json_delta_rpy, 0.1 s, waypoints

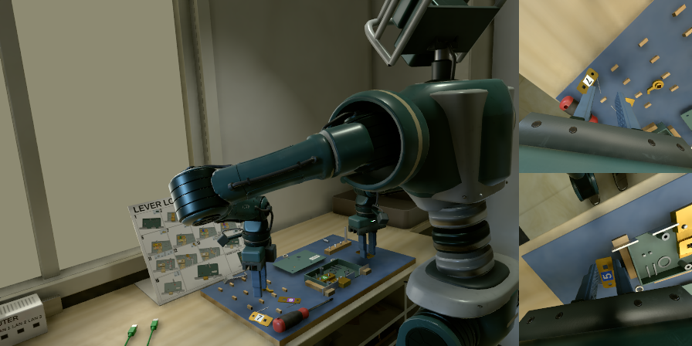R 307 -134 67, 0 0 -100, 19 98 0, 25. L 351 260 85, 0 0 -100, 57 -82 1, 35. Base. Camera -350 806 550, 76 -62 -19, -64 -77 -7

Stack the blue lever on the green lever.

{"right": {"position": {"x": 4.7, "y": 18.0, "z": 0.3}, "rotation": {"roll": 0.1, "pitch": -0.1, "yaw": 12.5}, "grip": 0.16}, "left": {"position": {"x": 0.2, "y": -0.1, "z": -0.1}, "rotation": {"roll": 0.0, "pitch": 0.0, "yaw": -0.6}}, "base": {"forward": -0.1, "left": 0.1, "turn_left": 0.0}}
